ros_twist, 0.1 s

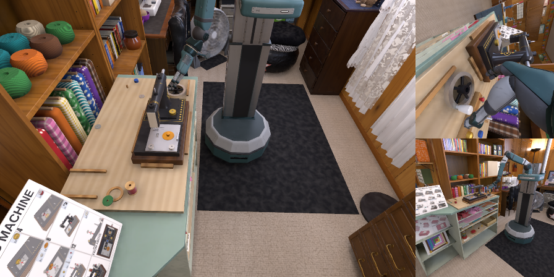R 442 -422 962, -10 -54 -83, 99 -17 0, 96, tips 15 -17 120, 21 110 122, 4 111 123. Base. Camera 1379 -261 1606, -66 0 -75, -2 100 2

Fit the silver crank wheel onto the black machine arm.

twist: {linear: {x: 0.000, y: 0.002, z: -0.073}, angular: {x: 0.00, y: 0.00, z: 0.00}}
gripper: {position: 0.096}
thumb: {thumb_x: 0.000, thumb_y: 0.000, thumb_z: 0.000}
index: {index_x: 0.000, index_y: 0.000, index_z: 0.000}
middle: {middle_x: 0.000, middle_y: 0.000, middle_z: 0.000}
cmd_vel: {linear: {x: 0.000, y: 0.000}, angular: {z: 0.00}}
